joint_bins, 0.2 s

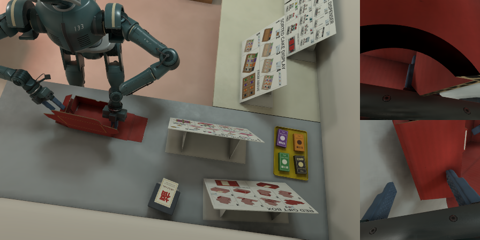R joints 85 57 -95 131 -115 47 -80, 407 -82 76, 37 54 -76, 16 77 62, 81. L joints 93 55 -112 119 -132 55 -111, 496 196 20, 55 -12 -82, 20 98 0, 2. Torso joints 367. Base. Camera 927 428 1313, -35 8 -93, 2 100 8

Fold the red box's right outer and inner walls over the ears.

126 117 126 126 107 130 149 182 128 128 128 128 129 128 128 1 127 128 128 128
